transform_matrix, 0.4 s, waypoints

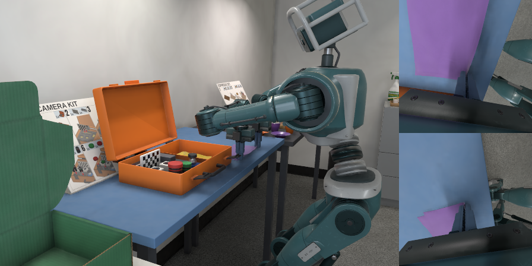R 344 -275 17, 1 -1 -100, -100 5 -1, 3. L 349 -53 15, 0 -1 -100, -100 5 0, 3. Base. Camera -136 1273 417, 44 -87 -21, -89 -46 1
right matrix: -0.053 -0.999 0.006 0.344 -0.999 0.053 -0.009 -0.275 0.008 -0.006 -1.000 0.017; gripper: 0.003
left matrix: -0.054 -0.999 -0.005 0.349 -0.999 0.054 -0.006 -0.053 0.006 0.005 -1.000 0.015; gripper: 0.003
base: 0.000 0.000 0.000

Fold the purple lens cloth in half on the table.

right matrix: -0.053 -0.999 0.000 0.331 -0.999 0.053 -0.012 -0.275 0.012 -0.001 -1.000 0.016; gripper: 0.036
left matrix: -0.055 -0.998 -0.007 0.336 -0.998 0.055 -0.006 -0.052 0.006 0.006 -1.000 0.013; gripper: 0.036
